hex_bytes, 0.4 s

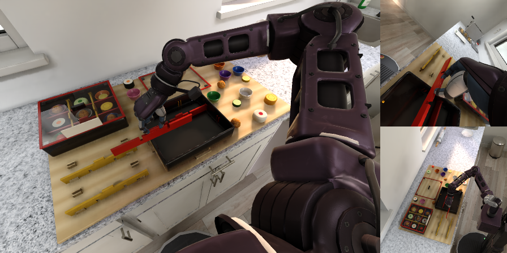R -100 366 284, -1 100 0, -85 -1 -53, 15, tips 13 20 105, 12 57 105, 5 38 53, -8 35 48, -18 34 44. Base. Camera 1419, 0 79 62, 100 0 0

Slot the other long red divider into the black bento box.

8013DC81F800800800FEF800800800800800800800800800800800800800800800800800800
